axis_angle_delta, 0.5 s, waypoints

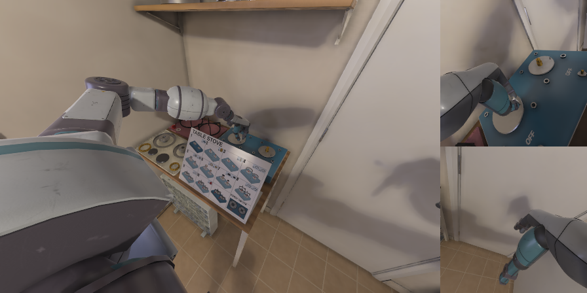R 672 -287 247, 0 0 -100, 100 0 0, 119, tips 21 -14 152, 30 130 154, 6 130 155. L 686 469 127, 5 -2 -100, -94 34 -5, 0, tips 21 -45 153, 24 -72 155, 9 -55 80. Base. Head 45 42. Camera 97 59 688, 53 53 -67, 71 -71 0

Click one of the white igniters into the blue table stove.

right position: 0.0 0.0 0.0
left position: -0.1 0.0 -0.8; rotation: -0.95 -0.31 0.00 1.1; gripper: 0.0; thumb: 0.2 -0.9 -0.3; index: 0.2 1.0 -0.3; middle: 0.0 0.0 0.0
base: 0.0 0.0 0.0
